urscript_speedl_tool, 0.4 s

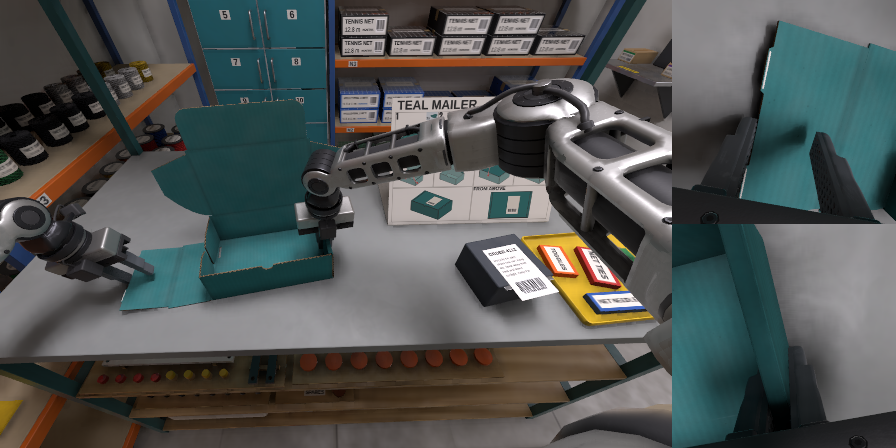R -25 463 407, -2 99 14, 98 -1 21, 9. L -414 468 326, 24 94 23, 94 -28 20, 42. Base. Head -15 45. Camera 498, 0 71 71, 100 0 0

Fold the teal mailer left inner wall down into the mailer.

speedl(in_tool([0.001, 0.005, 0.000, 0.00, 0.00, 0.00]), a=5) # right
rq_move(255) # right
speedl(in_tool([0.011, 0.019, -0.048, -0.49, 0.01, -0.09]), a=5) # left
rq_move(161) # left
set_base([0.000, 0.000, 0.000])
set_head([0.00, 0.00])
